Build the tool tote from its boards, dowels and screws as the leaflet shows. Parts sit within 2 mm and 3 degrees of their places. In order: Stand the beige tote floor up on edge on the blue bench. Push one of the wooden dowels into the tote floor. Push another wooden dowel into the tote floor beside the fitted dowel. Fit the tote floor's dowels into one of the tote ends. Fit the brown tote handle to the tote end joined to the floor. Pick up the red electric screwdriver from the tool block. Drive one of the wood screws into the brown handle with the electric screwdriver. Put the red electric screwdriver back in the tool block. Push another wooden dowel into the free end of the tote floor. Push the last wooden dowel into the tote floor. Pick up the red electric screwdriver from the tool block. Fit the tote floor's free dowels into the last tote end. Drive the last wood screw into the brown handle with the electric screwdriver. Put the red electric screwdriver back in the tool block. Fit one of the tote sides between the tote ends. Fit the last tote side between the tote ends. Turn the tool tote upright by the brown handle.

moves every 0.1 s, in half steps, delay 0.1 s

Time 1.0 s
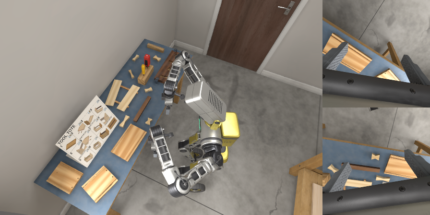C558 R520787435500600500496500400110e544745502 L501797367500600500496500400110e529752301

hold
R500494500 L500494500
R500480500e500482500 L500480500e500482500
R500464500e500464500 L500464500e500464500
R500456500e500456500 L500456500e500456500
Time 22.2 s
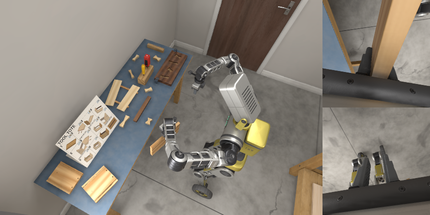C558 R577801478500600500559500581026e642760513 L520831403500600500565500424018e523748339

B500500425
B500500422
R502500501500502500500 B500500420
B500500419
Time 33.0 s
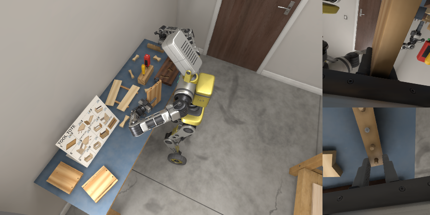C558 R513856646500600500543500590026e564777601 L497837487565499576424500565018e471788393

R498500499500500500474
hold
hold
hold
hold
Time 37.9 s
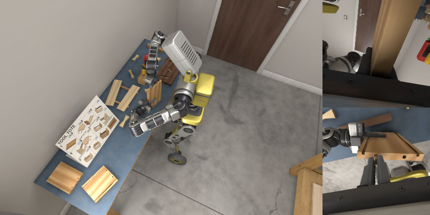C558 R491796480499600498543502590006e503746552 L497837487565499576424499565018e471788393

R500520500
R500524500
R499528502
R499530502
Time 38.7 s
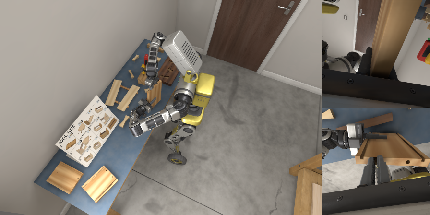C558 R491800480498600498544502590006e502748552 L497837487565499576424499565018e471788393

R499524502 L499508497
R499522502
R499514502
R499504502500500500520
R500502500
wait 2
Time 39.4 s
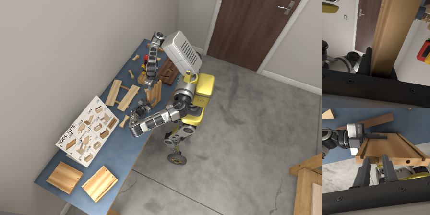C558 R491800480498600498544502590026e502748552 L497837487565499576424499565018e471788393

R501498503
R501480507
R501462518
R504476545
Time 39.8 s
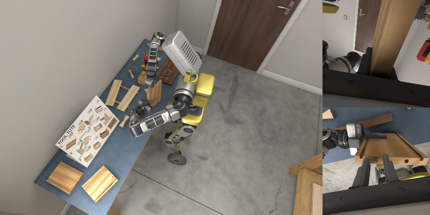C558 R491797481498600498543502590026e503746554 L497837487565499576424499565018e471788393

R507504578501500498500
R508522595
R508530602
R509532604
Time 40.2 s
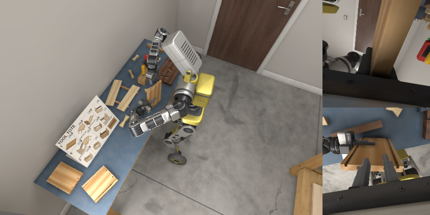C558 R493798498499600498544502590026e512751571 L497837487565499576424499565018e471788393

R509532604
R510530603
R510530603
R510532603
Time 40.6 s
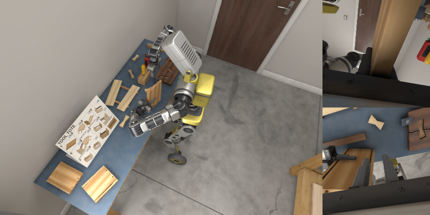C558 R495804518499600498544502590026e524757585 L497837487565499576424499565018e471788393

R509532604503500499500
R509530604
R509530604
R510530603
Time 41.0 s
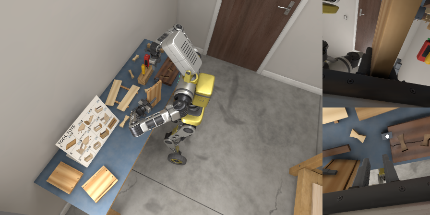C558 R497812544499600499543502590026e548766599 L497837487565499576424499565018e471788393

R510530603
R509530604
R509532604
R510532603
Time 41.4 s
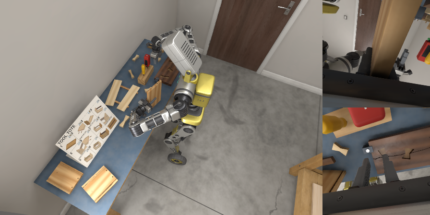C558 R499819567499600499544501590026e565770602 L497837487565499576424499565018e471788393

R510530603
R510530603
R510530603
R509530604503498499500
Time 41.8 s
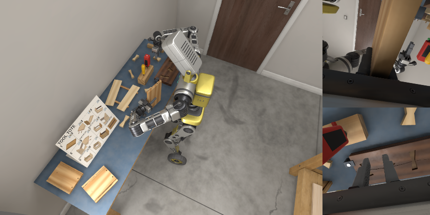C558 R501825590499600499544501590026e574771602 L497837487565499576424499565018e471788393

R509530604
R508530602
R508530602
R508530602e484498502 Le500502500
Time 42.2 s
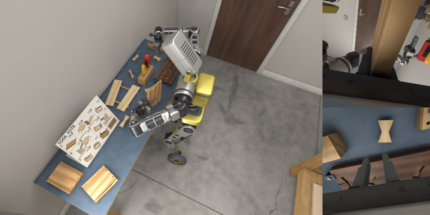C558 R503832613500600499543501590026e574773602 L497837487565499576424499565018e471788393

R510530603
R507528604
R509532600
R505534588
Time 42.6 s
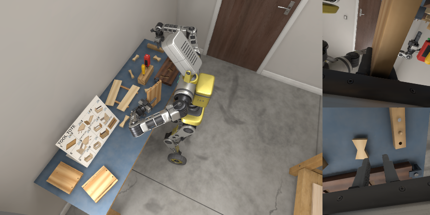C558 R506839636500600499543501590026e566773602 L497837487565499576424499565018e471788393

R504538570
R501544542
R497546516
R497530503
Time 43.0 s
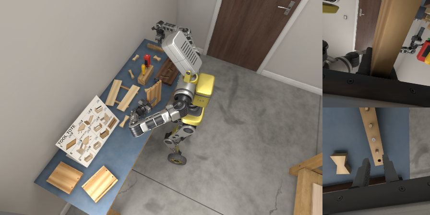C558 R507848649500600500543500590026e557778601 L497837487565499576424499565018e471788393

hold
hold
R498500499
R498502499
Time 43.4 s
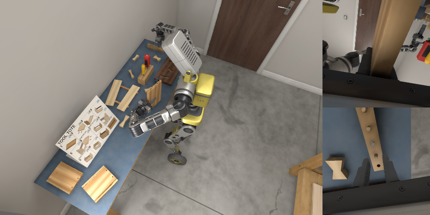C558 R507850650500600500543500590026e557778601 L497837487565499576424499565018e471788393

R499514497
R499524497
R499526497
R498520499
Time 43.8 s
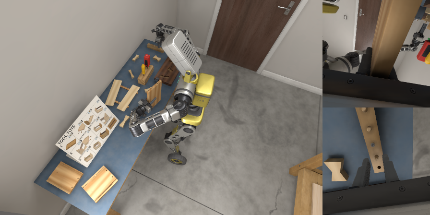C558 R507854649500600500543500590026e556780600 L497837487565499576424499565018e471789393

R500512500
hold
hold
R500498500501500498474
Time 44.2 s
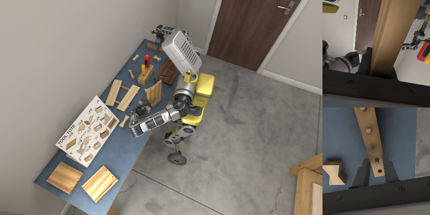C558 R507856649500600500543500590026e555780600 L497837487565499576424499565018e471789393

hold
hold
hold
hold
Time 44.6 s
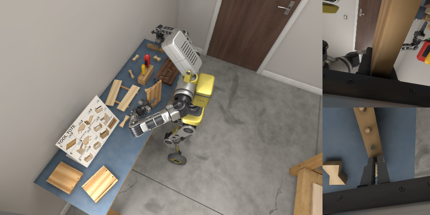C558 R507856649501600500543499590006e555780600 L497837487565499576424499565018e471789393

hold
R500472500
R499446493
R499442471
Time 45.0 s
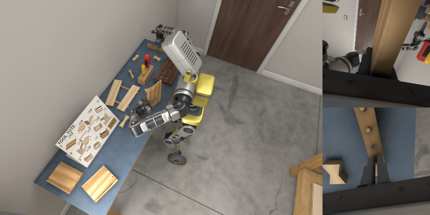C558 R506852649501600500543499590006e558778601 L497837487565499576424499565018e471789393

R499450447
R499456423
R497460407
R496462400
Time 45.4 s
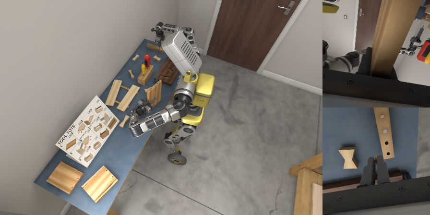C558 R506842638500600501543499590006e567774602 L497837487565499576424499565018e471789393

R495464397
R496464395497500501500
R495464397
R495464397
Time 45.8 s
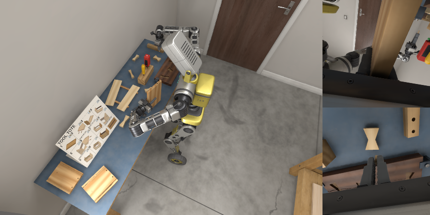C558 R506832613500600501543499590006e577772601 L497837487565499576424499565018e471789393

R495464397
R495464397
R495464397
R495464397e473488501 Le499500502
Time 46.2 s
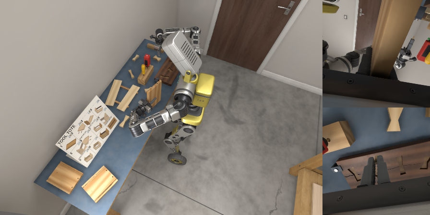C558 R505824591500600501543500590006e575771601 L497837487565498576424499565018e471789393

R497464398
R497462398
R497464398
R494464399
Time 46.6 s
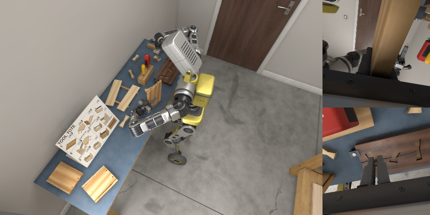C558 R504816568500600500543500590006e566768602 L497837487565498576424499565018e471789393

R494464399
R497464398e421468485
R497464398
R495462397
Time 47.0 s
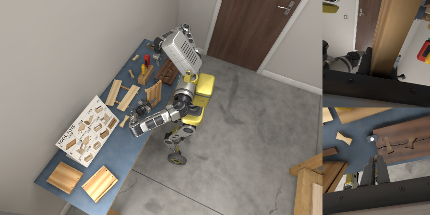C558 R503808546500600500543500590006e548762598 L497837487565498576424499565018e471789393

R494464399
R496464400
R497464398499500502500
R497462398
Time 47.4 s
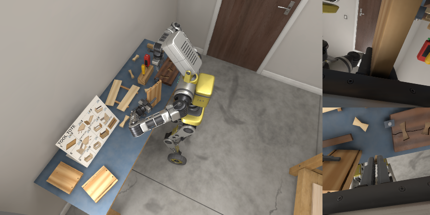C558 R503800523500600500543500590006e528754587 L497837487565498576424499565018e471789393

R497462398
R496464400e438452418
R496468404
R497488427
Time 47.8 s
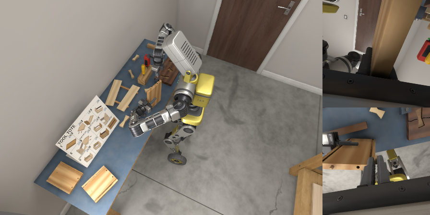C558 R502792503499600501543500590006e516746573 L497837487565498576424499565018e471789393

R499510454
R498512479 L501508498496500500500
hold
hold
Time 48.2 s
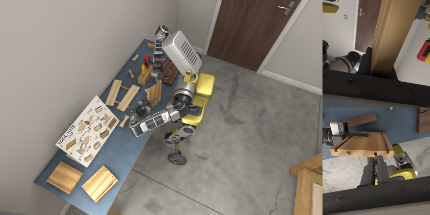C558 R502792492499600500543500590006e510743563 L497837487565498576424499565018e471789393

hold
R498510499 L501508498
R498518499497500501500
R499518502
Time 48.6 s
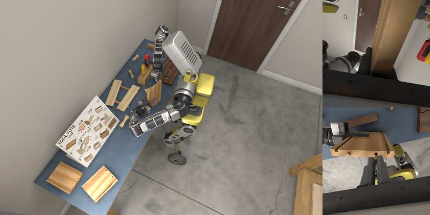C558 R502793492499600500543500590006e510744564 L497837487565498576424499565018e471789393

R499516502
R498518499
R500520500
R500524500
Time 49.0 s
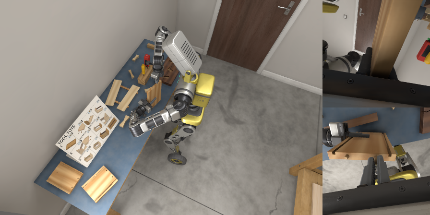C558 R502797492499600499543502590006e509745564 L497837487565498576424499565018e471789393

R500528500
R500530500
R499532502
R499528502
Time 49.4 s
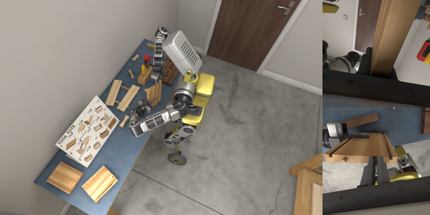C558 R502800492498600499543502590006e509747565 L497837486565498576424499565018e471789393

hold
hold
R500514500
R500504500500500500520
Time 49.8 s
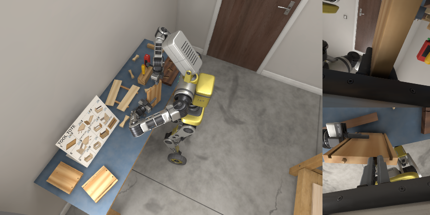C558 R502800492499600499543501590006e508747564 L497837486565498576424499565018e471789393

R500502500500500500500
hold
hold
R501498503
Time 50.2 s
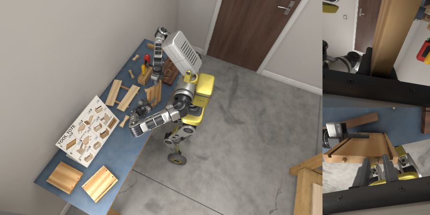C558 R501800492499600499543501590026e508747564 L497837486565499576424500565018e471789393

R499480506
R497460512
R494464534
R493480560
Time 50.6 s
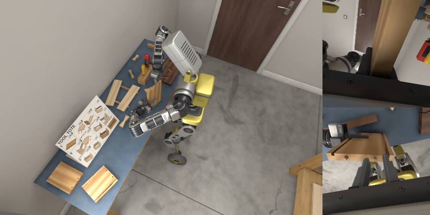C558 R501794496499600499543501590026e511745567 L497837486565499576424499565018e471789393

R491492581
R488500591 L501502498
R488502593 L501482498497500503500
R488502593 L497456497491498505500e504464471
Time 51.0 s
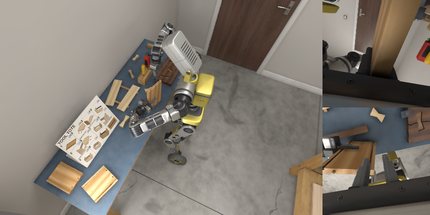C558 R498793515499600499543502590026e523750582 L497836486565500576424500565018e471787392

R489502594 L491444492481496509500e507436459
R489502594 L485448485469494515500e511424459
R488502593 L480452480463492521500
R488502587 L479456478457490523500e523410462
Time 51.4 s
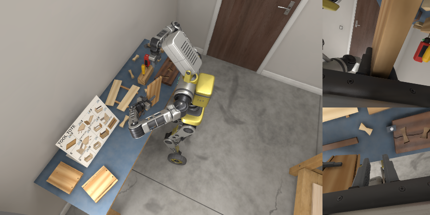C558 R496793533499600499543502590026e534754591 L494826484561520577421504561018e473776385

R495500552 L476460474456490525500e527414473
R499500517 L472464470456490525500e528414482
L465480461455488522500e527426488
L457496453455488522500e526434496
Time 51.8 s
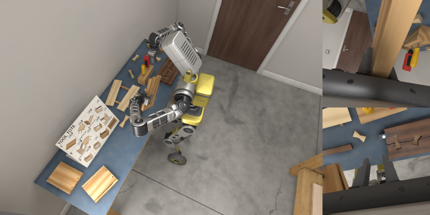C558 R495793542499600499543501590026e541757595 L488818476545560566414509551018e480751379

L453506449457488523500e523444503
L452508446455490524500e518450508
L452506444455490524500e514458513
L452506444455488524500e510466513
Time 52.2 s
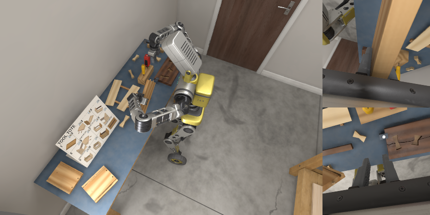C558 R495793542499600499543501590026e541758595 L477820464527586543409508541018e484740380

L451504443455488524500e505472518
L451502442455490524500e502476521
L451502442455490524500e496484524
L455500448457490523500e490492524
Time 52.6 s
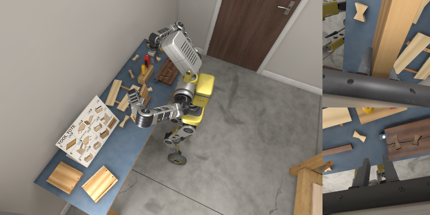C558 R495794542499600499543501590026e541757595 L467820452507599512405503531018e485734384

L473500466474492515500e493498516
L490500489e498500505
Le499502502
hold
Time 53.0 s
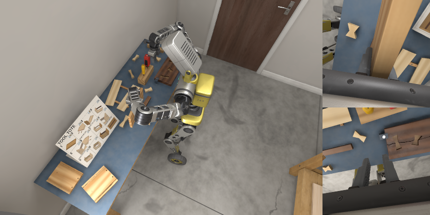C558 R495794542499600499543501590026e541757595 L463821447500600500404500527018e484734386

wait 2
B498500498
B493500491
L503498499500500500500 B486500480
L504496502 B479501469
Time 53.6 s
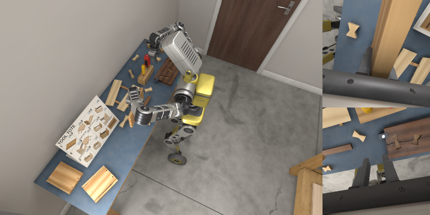C558 R498794543499600499545501589026e548757595 L464821449500600500404500529018e484734388

B472501460
R504500502 B466501452
B461502444
B457503437
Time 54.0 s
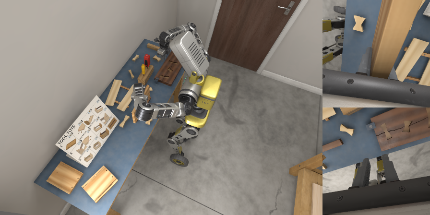C558 R521794547499600499556501583026e580758591 L475821458500600500409500541018e487734396

B453503431
L500498500 B449503427
R503498499 B447504424
B446504422
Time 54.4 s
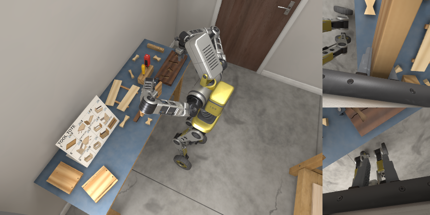C558 R558794547499600499573501569026e627758577 L494821470500600500420500560018e492734407

B446504421
L500498500500502500500 B447504423
B449504426
B452503430
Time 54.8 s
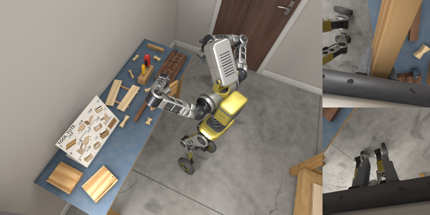C558 R599793537498600500587502550026e672758550 L518821478500600500437500578018e501734417

B455503435
B459502441
B465502449
B471501457
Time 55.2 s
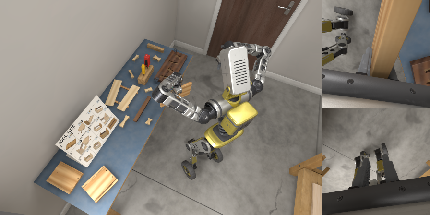C558 R629793522498600500595502532026e702758523 L539821479500600500454500589018e510734423

L498498499 B477501466
R497502501 L498498499 B484500476
B491500487
R497500503 L497500501501498498500 B497500497
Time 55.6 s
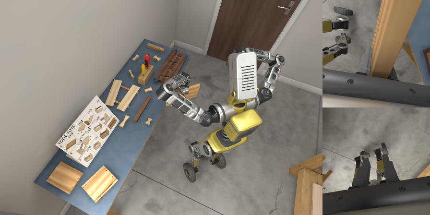C558 R643793513498600501597502523026e713758509 L549821479500600500462500593018e513734425

B500500506
L500498500500500500500 B501500513
B500500520
B500500526
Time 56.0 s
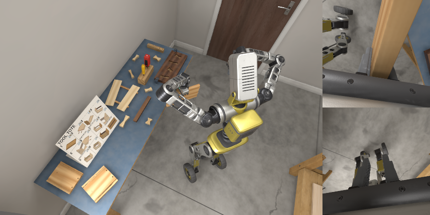C558 R640793513499600500597501525026e709757513 L547821477500600500459500591018e513734421

R498500499 L498498499 B499500533
L498498499 B499500540
L499498497 B500500547
B500500552
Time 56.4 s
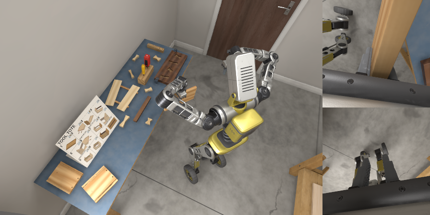C558 R630793514499600500594501534026e701757519 L541821469500600500451500587018e513734411

B500500558
B500500563
B500500567
B500500571
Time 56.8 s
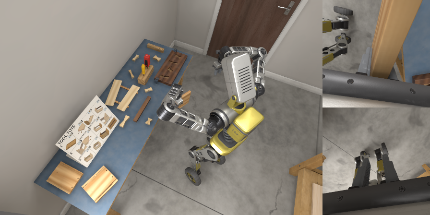C558 R610793512499600500585501552026e675757532 L532821449500600500435500576018e516734384

B500500574
R498500499 B500500577
R498500499500498500500 B500500580
B500500581
